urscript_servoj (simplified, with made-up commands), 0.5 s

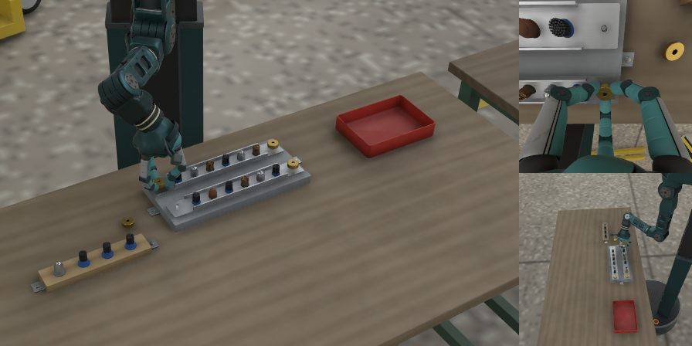R joints 14 -7 109 41 -106 90, 334 8 42, 0 0 -100, -6 -100 0, 18, tips 0 -18 153, 14 8 151, -15 9 152. Torso joints 813. Base. Camera 1784 60 1229, -77 9 -63, 8 100 4
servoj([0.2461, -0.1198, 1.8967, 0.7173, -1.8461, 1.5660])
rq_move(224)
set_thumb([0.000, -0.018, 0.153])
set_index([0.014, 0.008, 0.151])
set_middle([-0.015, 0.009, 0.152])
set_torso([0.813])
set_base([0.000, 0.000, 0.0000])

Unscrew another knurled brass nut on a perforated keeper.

servoj([0.2501, -0.1765, 1.9525, 0.6995, -1.6689, 1.7793])
rq_move(209)
set_thumb([0.000, -0.023, 0.153])
set_index([0.019, 0.011, 0.152])
set_middle([-0.020, 0.011, 0.153])
set_base([0.000, 0.000, 0.0002])
